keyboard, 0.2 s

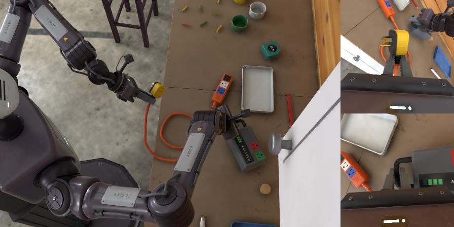R 176 1123 470, 42 84 34, 36 19 -91, 12. L -120 1023 522, 75 65 -16, 31 -55 -77, 14. Camera 2073, -5 91 41, 100 5 0

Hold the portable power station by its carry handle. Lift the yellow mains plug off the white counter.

R> a3 q1 z13 L> a3 r2 s1 e1 l1 x14
